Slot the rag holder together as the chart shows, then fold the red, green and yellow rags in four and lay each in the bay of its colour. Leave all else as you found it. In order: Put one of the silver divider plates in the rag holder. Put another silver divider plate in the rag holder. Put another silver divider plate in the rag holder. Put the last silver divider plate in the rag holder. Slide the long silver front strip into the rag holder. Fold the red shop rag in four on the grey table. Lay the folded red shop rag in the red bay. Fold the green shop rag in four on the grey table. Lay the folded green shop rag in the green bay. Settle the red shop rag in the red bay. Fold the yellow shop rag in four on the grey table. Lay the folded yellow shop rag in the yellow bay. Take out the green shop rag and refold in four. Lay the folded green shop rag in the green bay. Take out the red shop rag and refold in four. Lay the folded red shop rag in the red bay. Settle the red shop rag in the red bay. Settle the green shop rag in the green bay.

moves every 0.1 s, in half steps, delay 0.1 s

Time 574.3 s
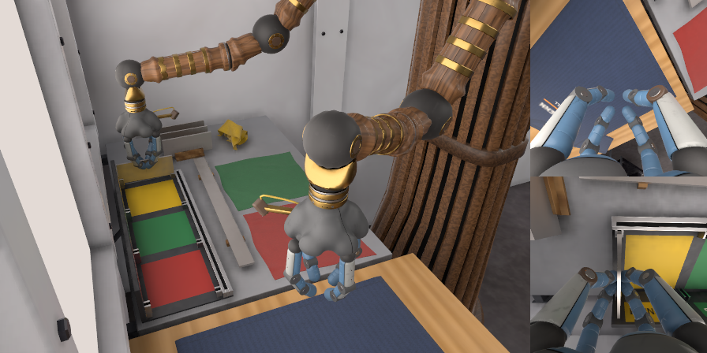C533 R406679552499600499460498408006t500487678i513501678m501513677r488499677e506587581 L525644391500600500452500588028t500524679i523500679m500477678r477500678e587602471

R500506500502500496500t502519488
Rt502519488
Rt502519488
Rt502519488
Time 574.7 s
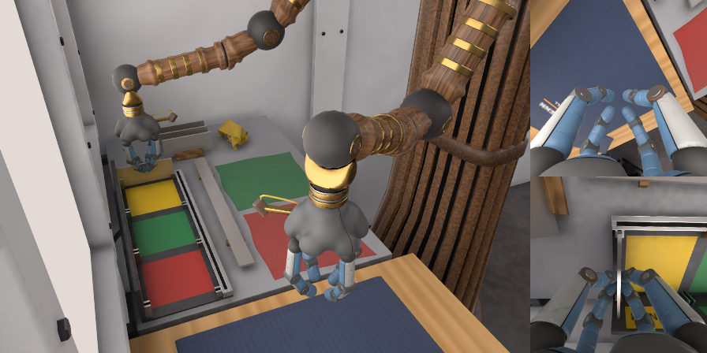C533 R406680552501600500460500408006t500487678i513501678m501513677r488499677e503585580 L525644391500600500452500588028t500524679i523500679m500477678r477500678e587602471

Rt502519488r522513485
Rt502519488
R503498501t502514491i477492485m496481488r517505489
Rt501505497i492496496m498493496r506504497
Rt500499500i501500500m500501500r499500500
Rt500499500m500501500
Rt500498500i502499500m499501500r498501500
Rt500498500m499502500r498501500
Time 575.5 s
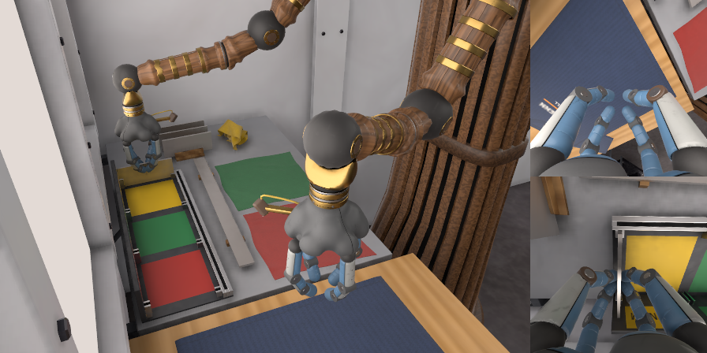C533 R406680552501600500460500408011t500485678i515503679m502515678r486498678e503585580 L525644391500600500452500588028t500524679i523500679m500477678r477500678e587602471

Rt500494500i507498500m499506500r494501500
Rt500491500i510498499m498510500r490502500
Ri510498499r490502501
Rt500496500i505499500m499504501r494501501
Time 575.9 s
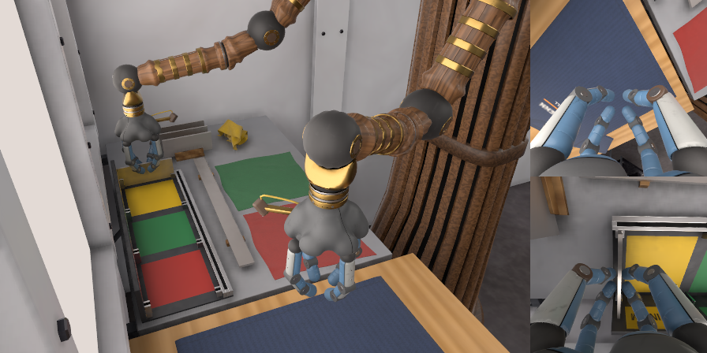C533 R406680552501600500460500408027t500477678i523501678m500523678r478500677e503585580 L525644391500600500452500588028t500524679i523500679m500477678r477500678e587602471

Ri501499501r498500501
Rt500500501i499500501
R503494498
R503484498
